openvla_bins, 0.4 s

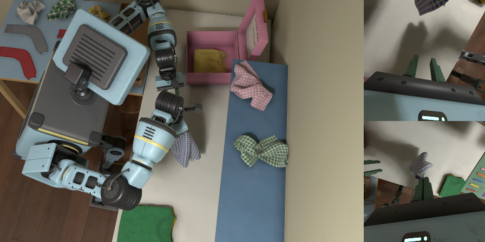R -8 35 1381, 15 43 89, 42 79 -45, 2. L -37 -86 1633, 14 79 59, -98 18 0, 31. Base. Camera 2399, -1 -44 -90

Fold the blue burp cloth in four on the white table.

130 127 129 136 151 176 2 123 139 118 108 127 120 78 128 128 128
